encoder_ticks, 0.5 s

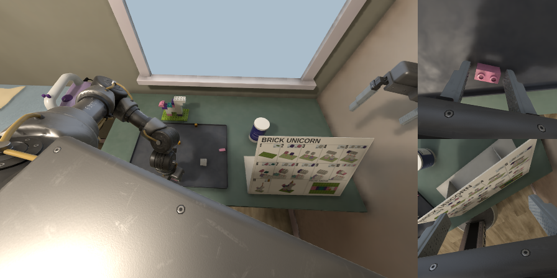R joints 130 30 -127 96 -72 32 151, 543 -287 427, 0 0 -100, 0 -100 0, 110. L joints 62 40 -119 128 -62 -45 -8, 256 266 22, 0 0 -100, 0 -100 0, 47. Torso joints 805. Head 23 58. Camera 113 27 736, 48 20 -85, 39 -92 0
3528,2388,606,3146,1229,2414,3761,110,2756,2505,691,3502,1338,1534,1957,47,805,2309,2712

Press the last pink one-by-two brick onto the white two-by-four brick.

3528,2388,606,3146,1229,2414,3761,110,2756,2504,691,3502,1337,1533,1959,25,805,2308,2712
